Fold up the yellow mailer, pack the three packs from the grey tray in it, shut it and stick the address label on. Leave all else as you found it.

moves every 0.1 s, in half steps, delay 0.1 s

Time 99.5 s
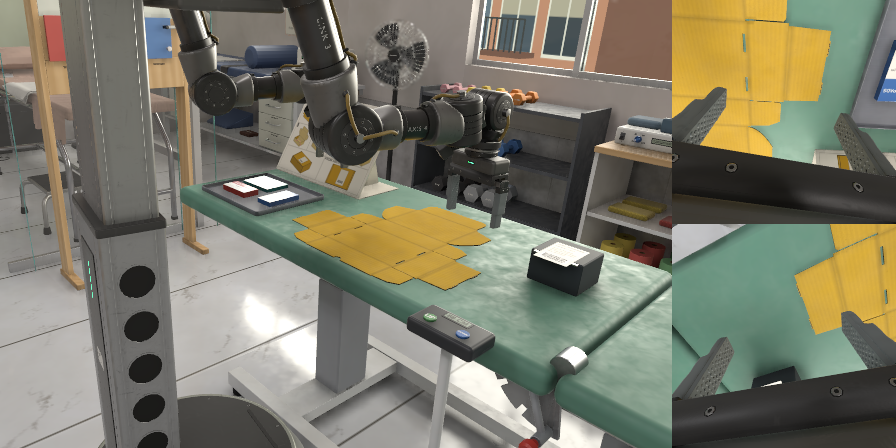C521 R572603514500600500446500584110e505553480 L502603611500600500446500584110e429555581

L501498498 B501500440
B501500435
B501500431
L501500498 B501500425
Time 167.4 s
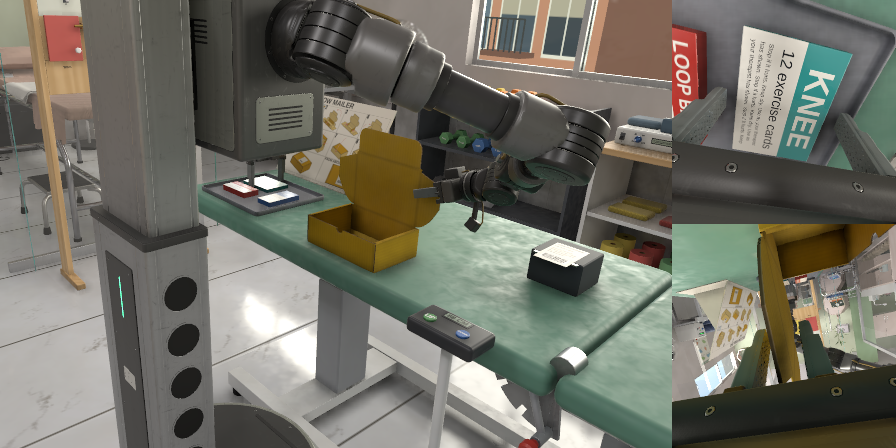C521 R551605565435534568427500431031e588551458 L448644689499600500571501571110e415536651

R489500514
L501500498
R501500498500500500470 L501500498500500500471
hold
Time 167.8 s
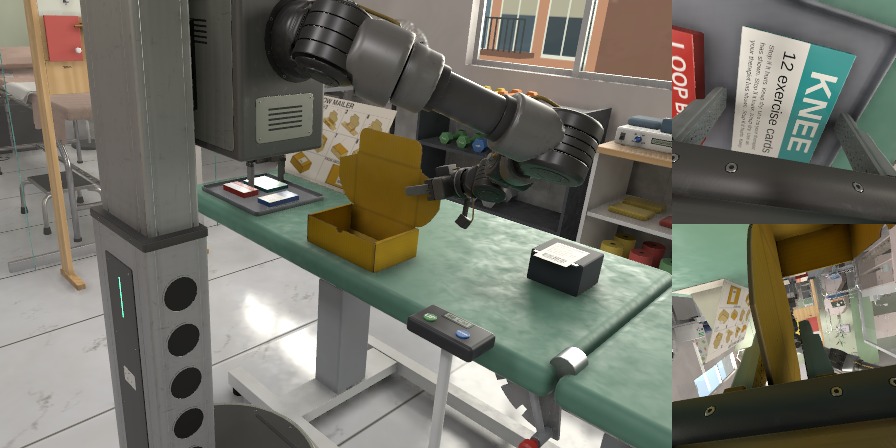C521 R549605568436534568427500431031e587552462 L448645689499600500571500571110e416537651

hold
hold
hold
hold
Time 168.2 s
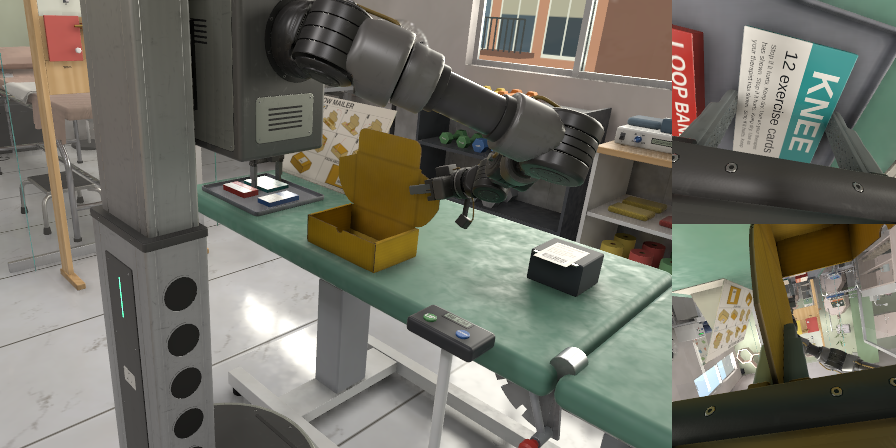C521 R549605568436534568427500431003e587552462 L448645689499600500571500571087e416537651

L500500500500500500492
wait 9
L500480500
L501456498
L510420488
L515398469
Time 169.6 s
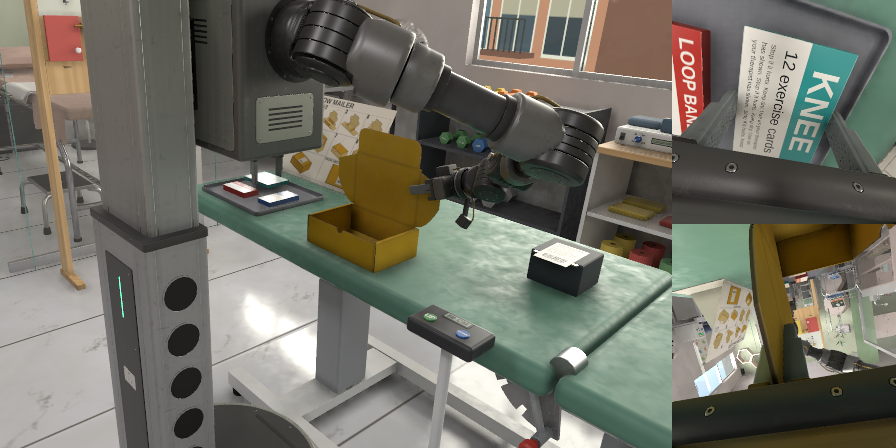C521 R549605568435534568427500431003e587552462 L448639688499600500571500571087e414534652

L530412434
L538442402e476460504
L544472381e492480501
L546484376e506488499
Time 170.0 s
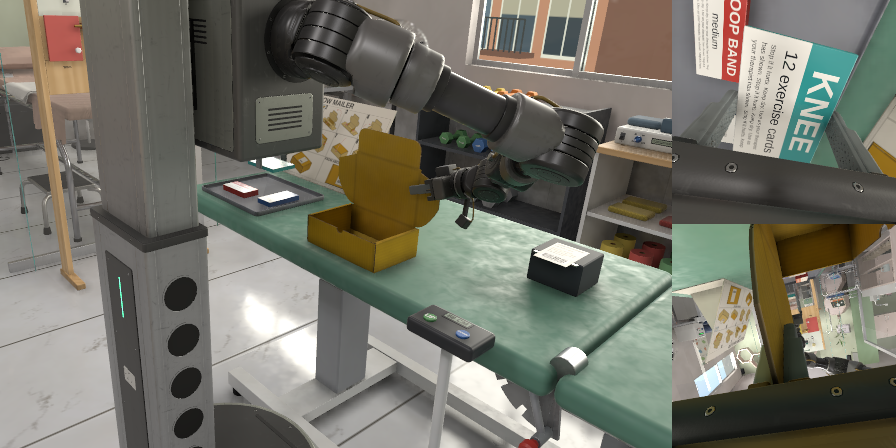C521 R549605568436534568427500431003e587552462 L454624674499600501571500571087e407523653

L548490374497502500500e523498500
L545490374e538498500
L545490374500502500500
L546488373500502500500
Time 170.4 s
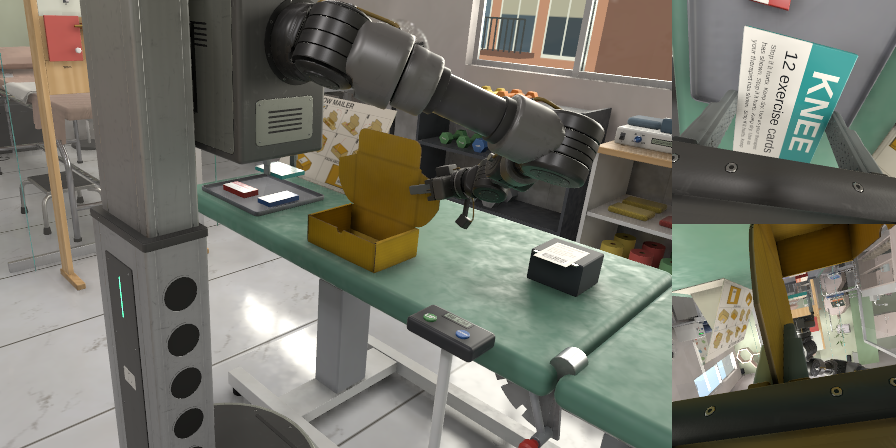C521 R549605568436534568427500431003e588553461 L463622649499600501571500570087e410522653

L546492373
L549490375497502500500
L555492380e604504479
L562494385e618500469
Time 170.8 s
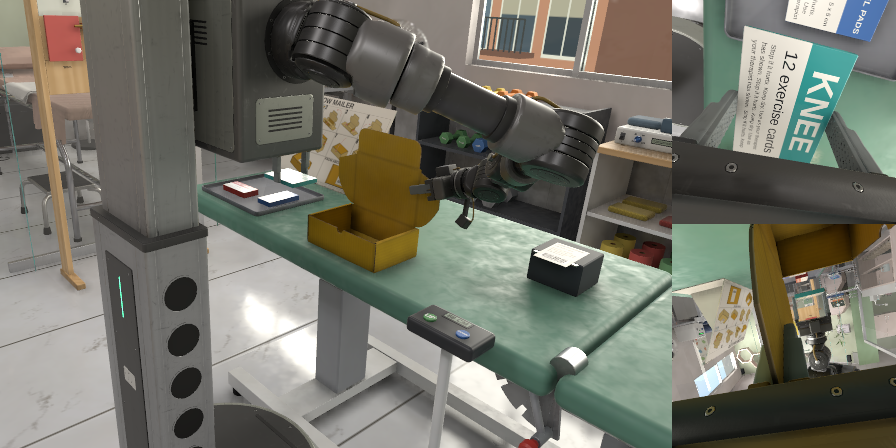C521 R549605568436534568427500431003e588553462 L473620623499600500572500569087e425523652

L577496392500502500500e626506458
L584498399e623508450
L591500404500502500500e630490435
L592500405e623484427
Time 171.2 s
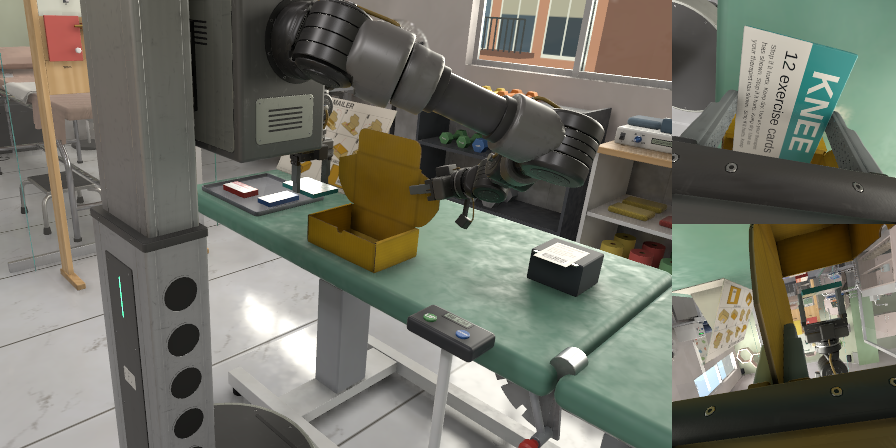C521 R549605568436534568427500431003e588553462 L489619602499600500573500569087e450525644

L592498405e608496423
L591500404e599508418
Re501500498 L591504406e590510414
L584516411e580520410
